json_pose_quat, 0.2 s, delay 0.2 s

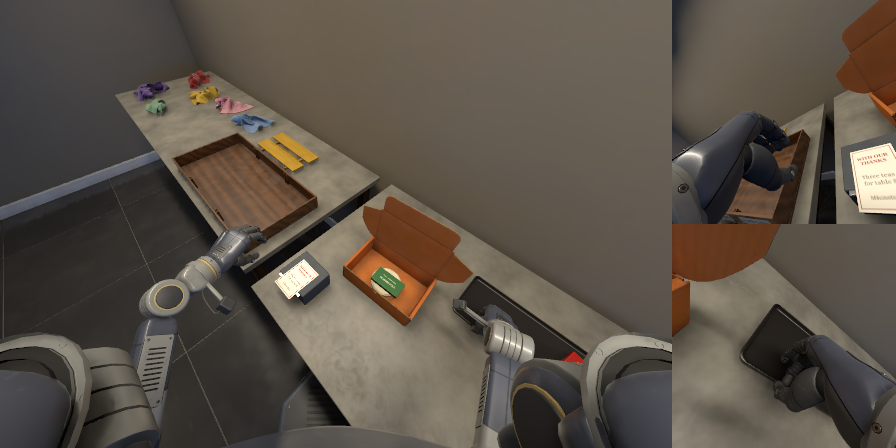R 283 -416 822, 0 -1 -100, 67 -74 1, 16, tips 16 36 121, 21 84 127, 4 50 125, -12 68 122, -28 106 101. L 437 213 1004, 51 -24 -83, -74 37 -56, 30, tips 15 -24 125, 21 -69 125, 4 -69 125, -13 -70 122, -28 -72 109. Base. Head 0 52. Camera 107 0 1526, 62 0 -78, 0 -100 0
{"right": {"position": [0.283, -0.416, 0.822], "rotation": [0.004, 0.933, 0.361, -0.001], "gripper": 0.016, "thumb": [0.016, 0.036, 0.121], "index": [0.021, 0.084, 0.127], "middle": [0.004, 0.050, 0.125], "ring": [-0.012, 0.068, 0.122], "little": [-0.028, 0.106, 0.101]}, "left": {"position": [0.437, 0.213, 1.004], "rotation": [0.158, -0.504, 0.812, -0.248], "gripper": 0.030, "thumb": [0.015, -0.024, 0.125], "index": [0.021, -0.069, 0.125], "middle": [0.004, -0.069, 0.125], "ring": [-0.013, -0.070, 0.122], "little": [-0.028, -0.072, 0.109]}, "base": [0.000, 0.000, 0.000], "head": [0.000, 0.899]}

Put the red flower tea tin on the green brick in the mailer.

{"right": {"position": [0.283, -0.416, 0.821], "gripper": 0.000, "thumb": [0.017, 0.047, 0.118], "index": [0.021, 0.079, 0.126], "middle": [0.004, 0.040, 0.122], "ring": [-0.012, 0.062, 0.122]}, "left": {"gripper": 0.031, "index": [0.021, -0.070, 0.125]}}
